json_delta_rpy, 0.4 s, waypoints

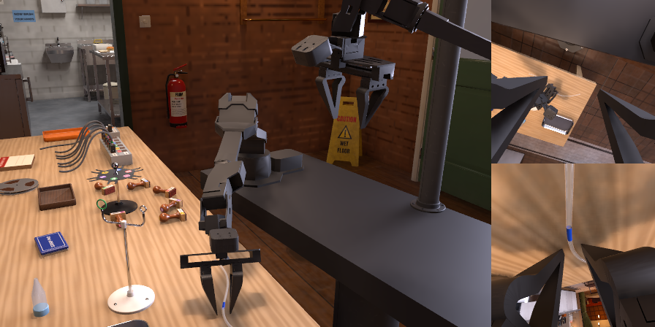R 467 60 15, 21 46 -86, -92 39 -1, 23. L 251 128 362, -4 -6 -100, 1 100 -6, 66. Camera 805 669 528, -51 -80 -31, -84 54 0

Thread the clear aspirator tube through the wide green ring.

{"right": {"position": {"x": -1.0, "y": 0.9, "z": 0.0}, "rotation": {"roll": 0.0, "pitch": -0.1, "yaw": 0.1}, "grip": 0.22}, "left": {"position": {"x": 0.0, "y": 0.1, "z": 0.1}}}
